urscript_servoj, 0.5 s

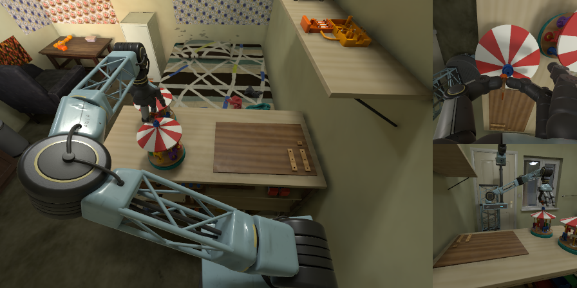R joints -79 64 -83 87 64 86 0, 643 435 310, -1 1 -100, 100 -8 -1, 5, tips 0 -16 158, 30 95 176, 0 12 161, -30 95 176. Torso joints 534. Camera 15 198 898, 61 -5 -79, -8 -100 0
servoj([-1.3858, 1.1147, -1.4479, 1.5242, 1.1134, 1.4961, -0.0080])
rq_move(246)
set_thumb([0.000, -0.016, 0.158])
set_index([0.030, 0.095, 0.176])
set_middle([0.000, 0.012, 0.161])
set_ring([-0.030, 0.095, 0.176])
set_torso([0.534])

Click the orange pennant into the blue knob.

servoj([-1.3644, 1.1172, -1.4361, 1.5059, 1.1127, 1.5016, -0.0079])
rq_move(255)
set_thumb([0.000, 0.002, 0.146])
set_middle([0.000, -0.017, 0.138])
set_ring([-0.030, 0.094, 0.176])
